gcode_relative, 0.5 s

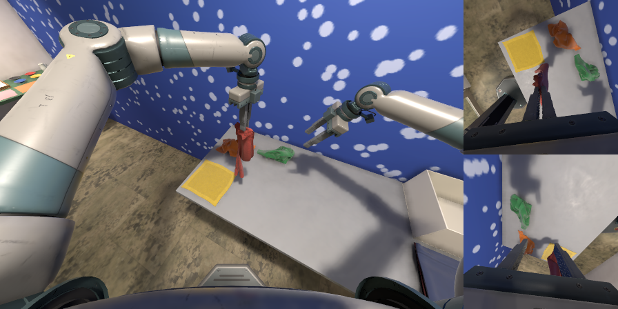R 643 -342 370, 25 33 -91, -93 33 -14, 70. L 626 -53 449, 0 0 -100, 74 -67 0, 6. Base. Head 0 49. Camera 135 -3 841, 66 0 -75, 0 -100 0

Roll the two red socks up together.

T2 G91 G1 X47.5 Y48.2 Z16.1 A-0.1 B0.0 C3.7 S5.7
